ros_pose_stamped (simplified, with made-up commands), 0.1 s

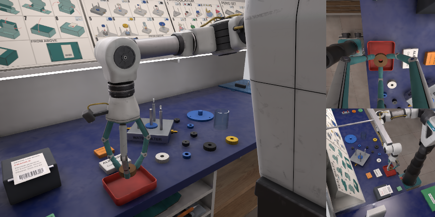R 392 56 62, 1 0 -100, 86 -52 0, 38, tips 0 -26 198, 23 13 199, -22 13 199. Base. Camera -56 272 408, 75 -56 -35, -60 -80 -2
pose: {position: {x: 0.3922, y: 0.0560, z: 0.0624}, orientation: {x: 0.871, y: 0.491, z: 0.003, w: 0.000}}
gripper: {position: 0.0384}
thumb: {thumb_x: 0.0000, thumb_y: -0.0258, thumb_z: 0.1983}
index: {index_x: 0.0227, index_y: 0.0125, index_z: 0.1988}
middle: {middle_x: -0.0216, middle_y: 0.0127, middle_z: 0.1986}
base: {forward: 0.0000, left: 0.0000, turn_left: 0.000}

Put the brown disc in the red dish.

pose: {position: {x: 0.3944, y: 0.0527, z: 0.0336}, orientation: {x: 0.871, y: 0.491, z: 0.003, w: 0.000}}
gripper: {position: 0.0235}
thumb: {thumb_x: 0.0000, thumb_y: -0.0139, thumb_z: 0.1951}
index: {index_x: 0.0074, index_y: 0.0020, index_z: 0.1938}
middle: {middle_x: -0.0062, middle_y: 0.0037, middle_z: 0.1935}
base: {forward: -0.0001, left: 0.0001, turn_left: 0.000}
